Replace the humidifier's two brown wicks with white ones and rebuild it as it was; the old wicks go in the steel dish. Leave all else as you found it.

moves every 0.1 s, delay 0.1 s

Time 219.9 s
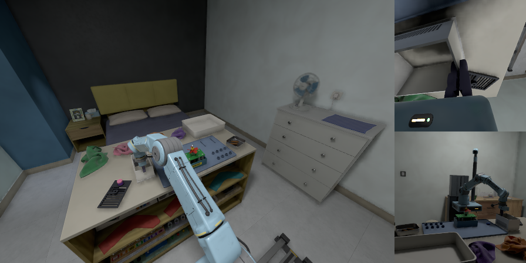C530 R416661404500600500550500413003e472580353

R500494500
R500490500
R500485501501500500500
R503474502501502500500
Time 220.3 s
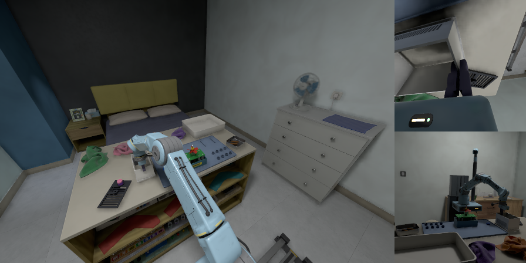C530 R416657404500600500549500413003e472578352

R507464504501505500500
R513460506501511500500
R517463508500516500500
R520467509500518501500
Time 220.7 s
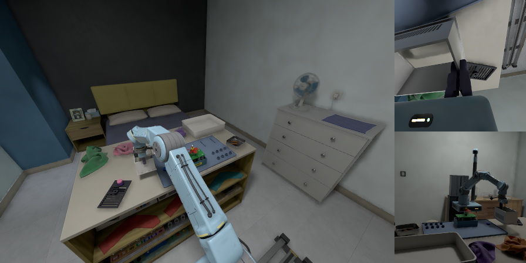C530 R421641406500600500535500406003e476571349

R520471510500519500500
R520474510500520500500
R521475510501520500500
R523475510501520500500
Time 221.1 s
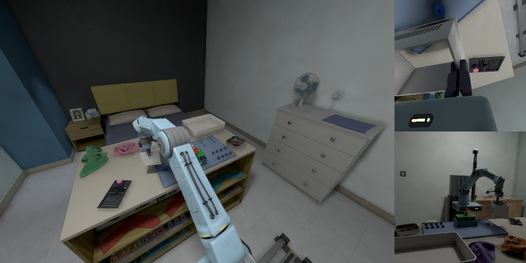C530 R430629410500600500506500400003e481565348

R523477510501520500500
R523478511500520500500
R524478511500520500500
R524478512501520500500
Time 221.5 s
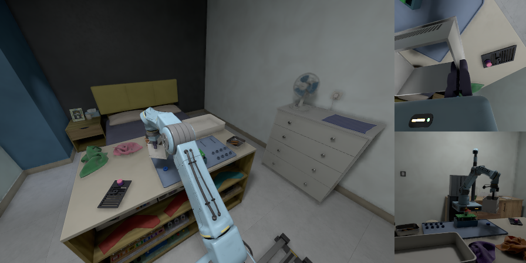C530 R441620415499600500475500403003e485561347

R524479511501520500500
R525479512500520500500
R527480513500520500500
R527483512500520500500
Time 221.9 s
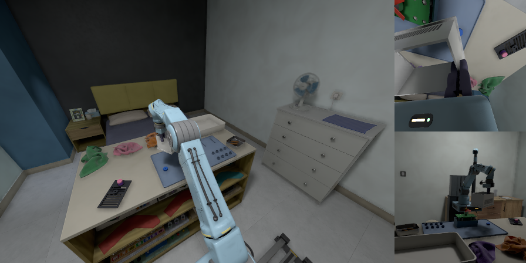C530 R451611420499600500447499415003e489559348

R528484512501520499500
R529488514501520499500
R529494514500520500500
R529506513500519500500
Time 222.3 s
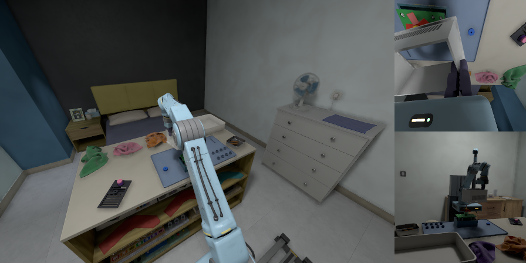C530 R464606425499600500424499435003e494559350

R525517511501516499500
R517526508501512499500
R509529504500508500500
R505524502500504500500
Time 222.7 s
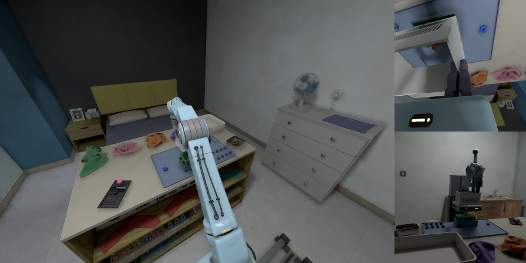C530 R472616429499600500413499451003e497560351

R502515501
R500507500
hold
hold
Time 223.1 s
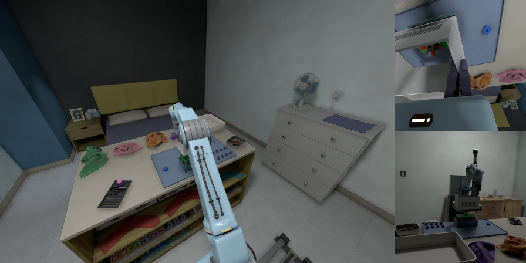C530 R472620429499600501412499452003e497560352

R500499500500501499500
hold
hold
R501504500
R501509499501499499500
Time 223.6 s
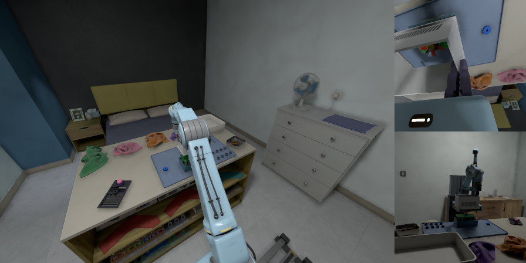C530 R472620429500600500412500453003e497561352

R501516499
R500522500
R501528500
R501529500
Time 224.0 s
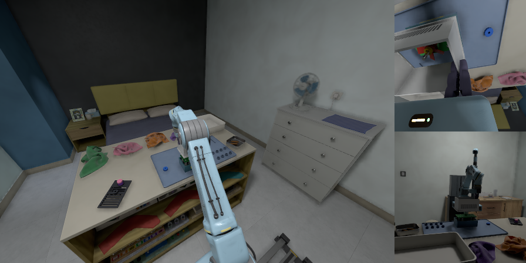C530 R472629429500600501412501452003e496562353

R500527500
R500525500
R500519500
R500511500
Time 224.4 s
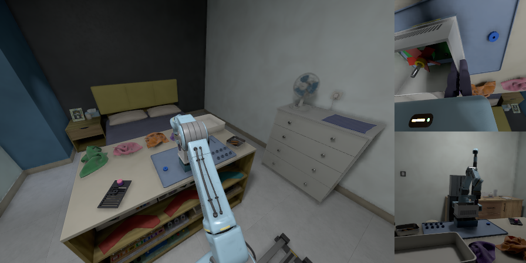C530 R473641429500600501412500452003e496565355

R500505500
hold
hold
hold
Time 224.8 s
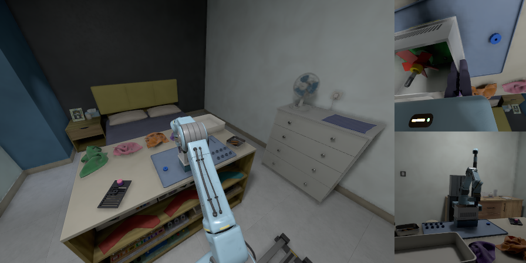C530 R472643429500600501412501452003e496565355

R501503499500498500500
R502506498500496500500
R502508498
R500507499
R500507500
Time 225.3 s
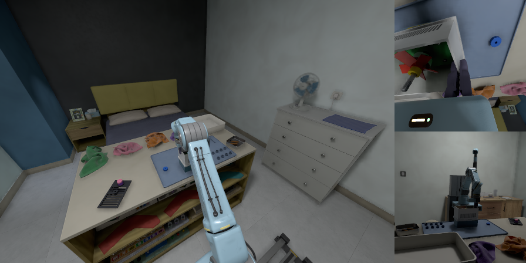C530 R473646429500600501414500449003e496566356

R500508500
hold
hold
R500504500
R500500500
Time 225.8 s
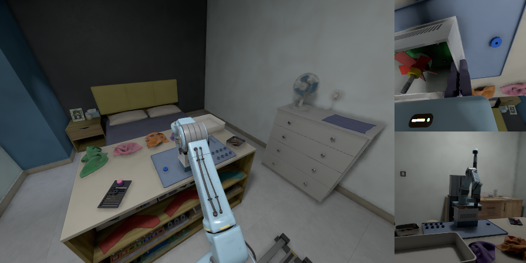C530 R473646429500600501414500449003e496566356

R499499500
hold
R500501500
R500503500
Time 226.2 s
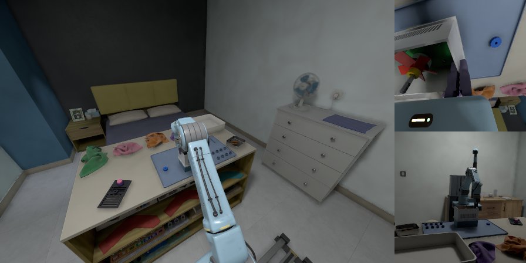C530 R473646429500600501414500449003e496566356

R500505500
R500507501
hold
hold
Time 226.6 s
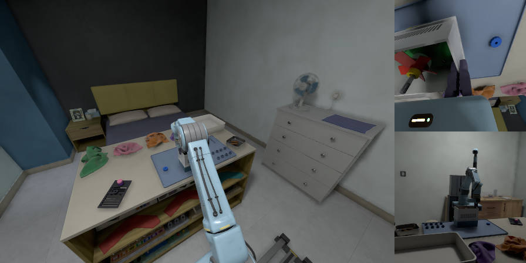C530 R473646429500600501414501449003e496566356

R500504502
R499501503499501500500
R499500502
R499500499
R500500498
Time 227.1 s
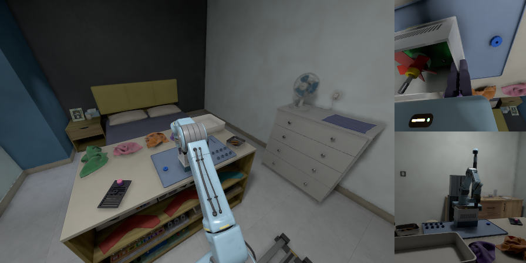C530 R472646429500600500414500450003e495566356

R501500497500499500500
R502500497500498500500
R503500498
R503500499499499500500
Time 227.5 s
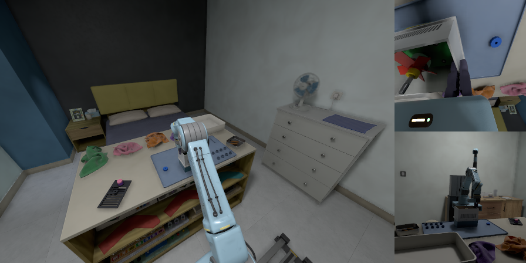C530 R473646428500600502415501448003e496565355

R502501501
R501501503500500499500
R500502503500501499500
R499504502
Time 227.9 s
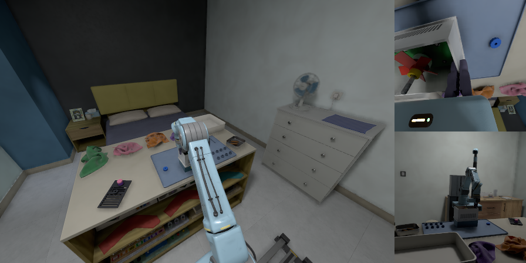C530 R473646429500600501414500448003e496566356

R498507499
hold
hold
R499508500
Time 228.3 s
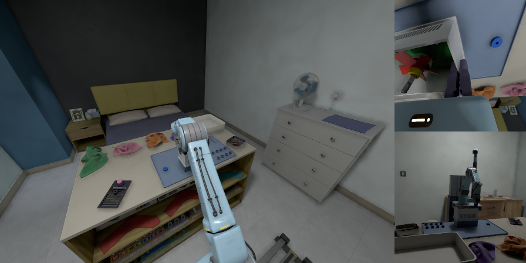C530 R473646429500600501414501449003e496566356

hold
R499507500
R498504500500499500500
R498501500
R497501500
R498501499500500500500
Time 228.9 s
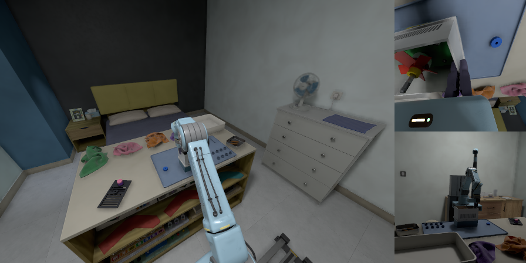C530 R473646429500600501414500448003e496566356

R499501499500501500500
R500500499500502500500
R501500499
R502500499
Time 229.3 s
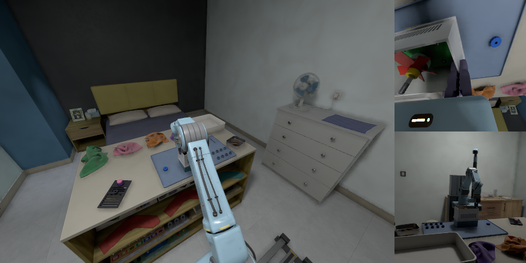C530 R472646429500600501414501450003e496565356

R503500500500499500500
R503500501
R502500501499498499500
R501501501
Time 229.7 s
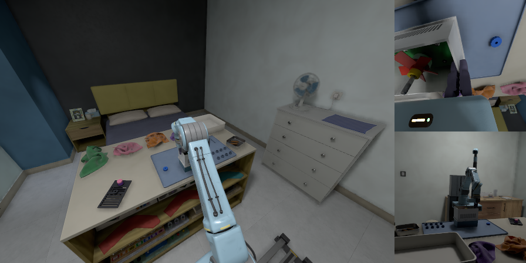C530 R473646429499600501414500449003e496566356

R499504500
R498507500
R498508500500500500500
hold
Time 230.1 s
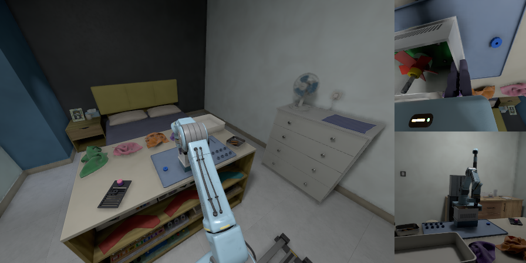C530 R473646429500600501414500449003e496566356

hold
R500503500
R500498500500500500500
R499497501500502500500
R497496502500504500500
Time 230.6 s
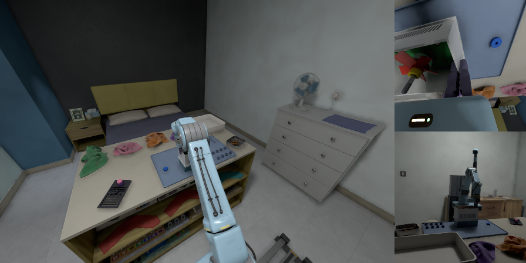C530 R473645429500600500414500450003e496566356

R497499502
R499502501
R500504501501500499500
R500505500
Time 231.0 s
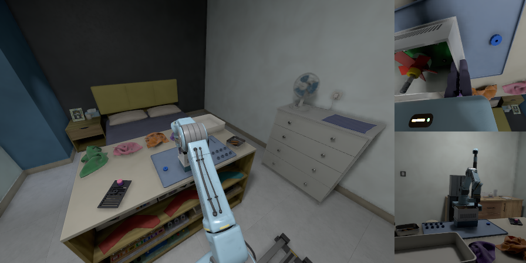C530 R473646429500600501412500452003e496567356

R500505500
R500504500
hold
hold
R500501500500500500510
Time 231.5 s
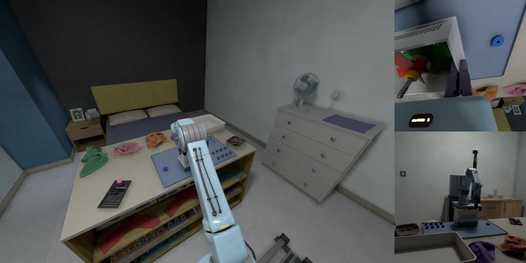C530 R472647429500600501412500452003e495567357

hold
hold
hold
hold
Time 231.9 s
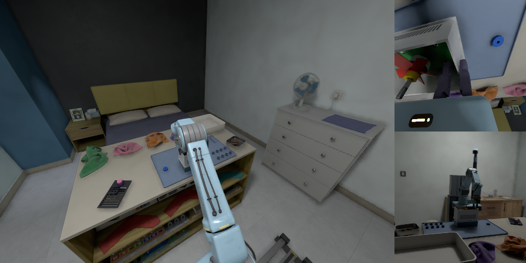C530 R472648429500600501412500452016e495567357

hold
R498497499
R496494498
R496489498
R499486499
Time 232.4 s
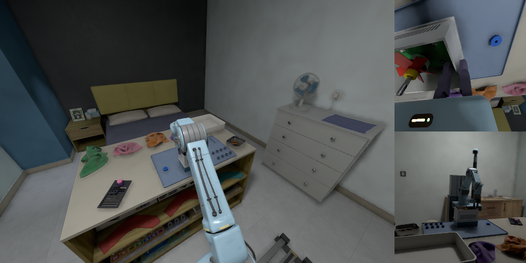C530 R471645429500600501412500452016e495566356

R500482500
R499481499500500500519
R492482495500499500500
R483486490500498500500
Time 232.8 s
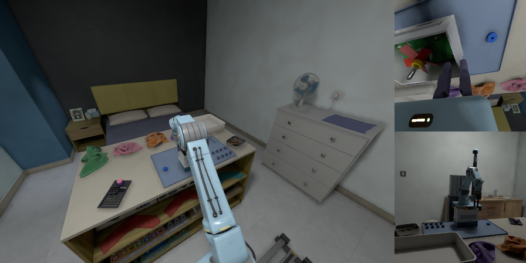C530 R470637428500600501413501452025e495563353

R471493483499496500500
R464500478499493500500
R461503475500490500500
R461506475500488500500
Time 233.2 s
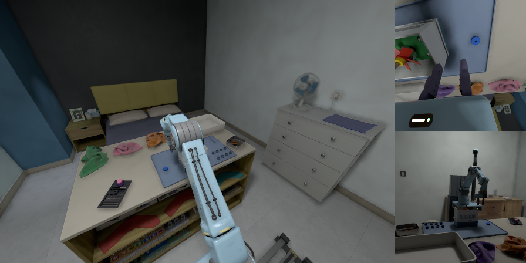C530 R456636419500600500418500443035e489561349

R462507476500486500500
R463508477500485500500
R463508477500485500500
R462509477500486500500
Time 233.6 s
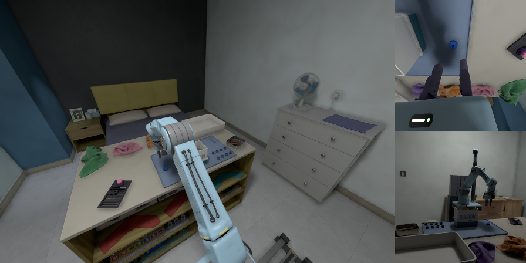C530 R439639409500600500432500426035e481561345

R463510478500486500500
R463509477500485500500
R463509476500485500500
R463510477500486500500
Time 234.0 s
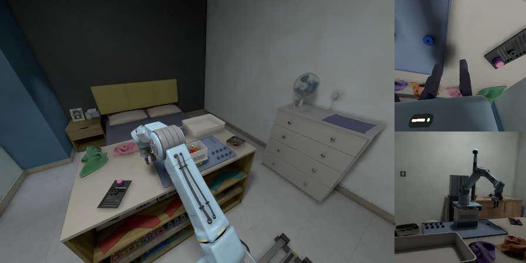C530 R423643399500600500450501413035e473564342

R463511478500485500500
R463511478500485500500
R464512477499486501500
R463512477500486501500
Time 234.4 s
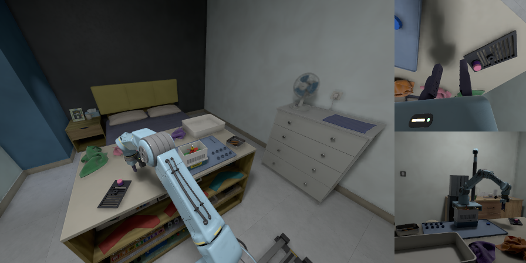C530 R407648389500600500470500404035e465569339

R464513478500486500500
R463515477500485500500
R463517477500487500500
R464519478500489500500
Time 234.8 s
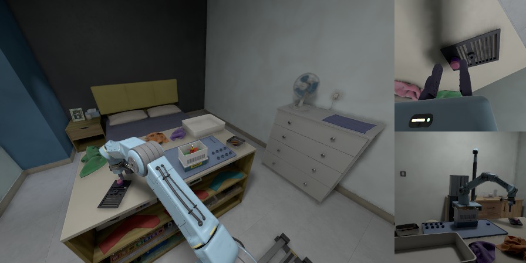C530 R391655379500600500491500400035e455578336

R469521481500492500500
R476522485500495500500
R485517491
R493513495
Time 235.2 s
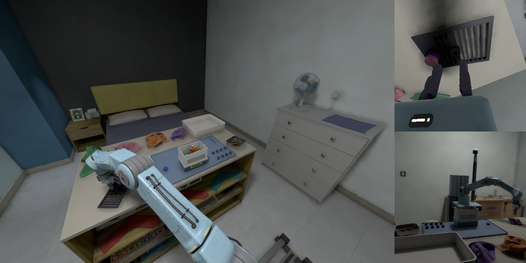C530 R380663373500600500500500400035e447588333

R498507499
hold
hold
hold
hold
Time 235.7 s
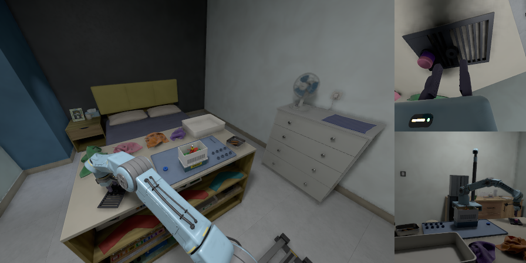C530 R379665372500600500499500400035e446589333

R500507502
R500515503
R500523503
R500524501
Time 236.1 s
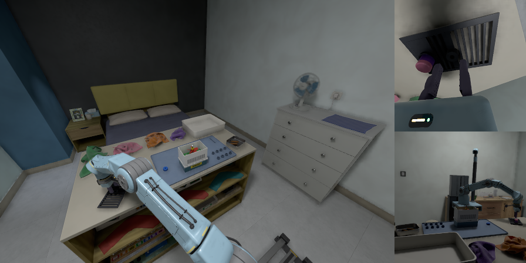C530 R379671373500600500499500400035e446593334

R500518502
R500511504
hold
R500501501
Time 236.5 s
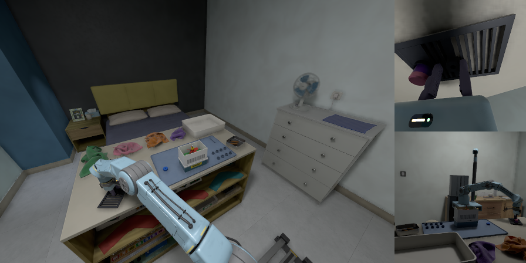C530 R379676374500600500499500400035e445597335

hold
R500501500500500500465
hold
hold
hold
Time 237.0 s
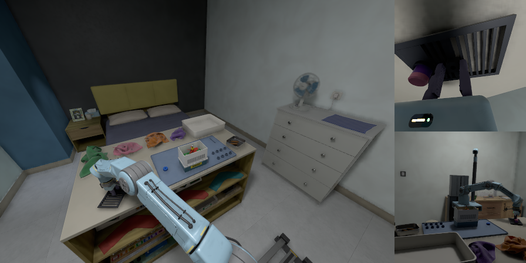C530 R379676374500600500499500400026e445597335

hold
hold
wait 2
R500495500
R501489500
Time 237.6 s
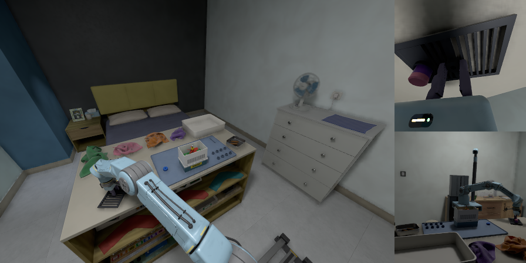C530 R380676374500600500499500400025e445597335

R506483504
R513479508500501500500
R523475514500503500500
R530475517500505500500
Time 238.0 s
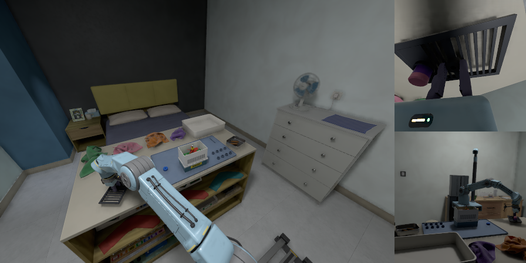C530 R385667378500600500497500400025e450588337

R536475521500507500500
R539475523500509500500
R539476524500512500500
R538477523500513500500
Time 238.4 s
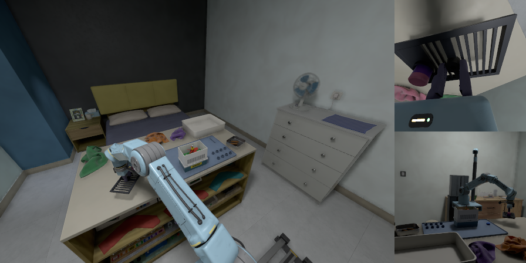C530 R401657387500600500484500401025e461575340

R539478523500513500500
R539479523500513500500
R540480523500513499500
R539480523500513499500
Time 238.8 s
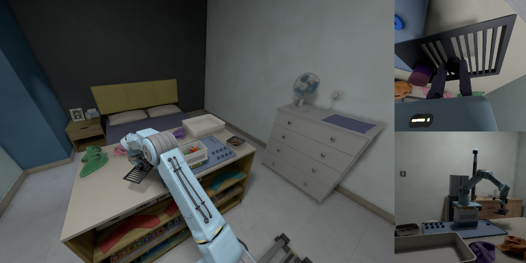C530 R418648397500600500464500407025e471567343

R540479524500513500500
R539480524500513500500
R539480523500513500500
R540481523500513500500
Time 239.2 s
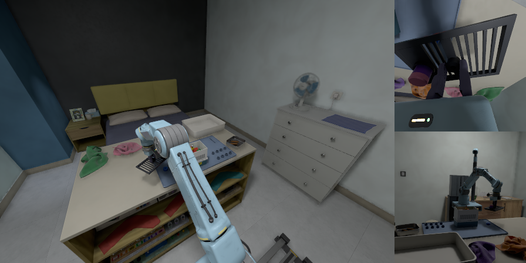C530 R435639407500600500447500415025e481561345

R540481524500513500500
R540482524500514500500
R540482524500514499500
R540483524500513499500
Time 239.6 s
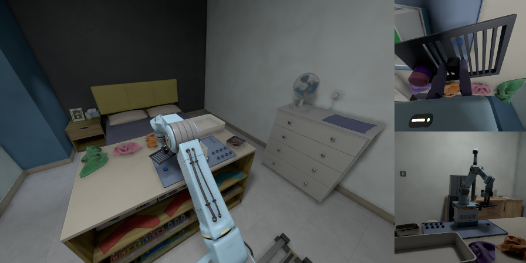C530 R453631417500600500430500428025e489559347

R541484524500513500500
R542485524500513500500
R542486525500512500500
R542489525500511500500
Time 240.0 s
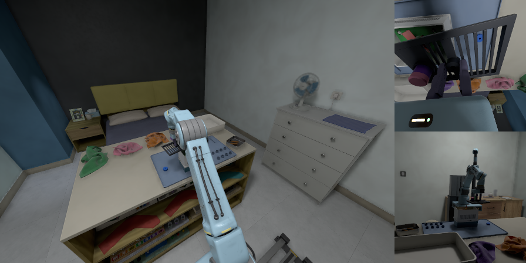C530 R471624428500600500418500443025e497560352

R541494524500508500500
R537498522500506500500
R529504517
R520510511
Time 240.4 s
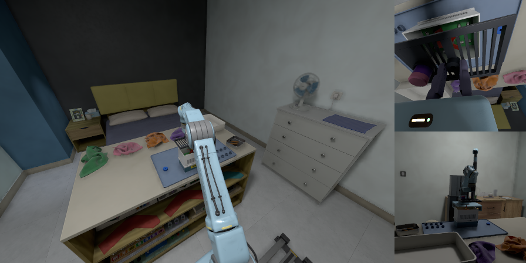C530 R487623437499600499413499451025e503565358

R511511506501501499500
R504510503
R501506501
hold
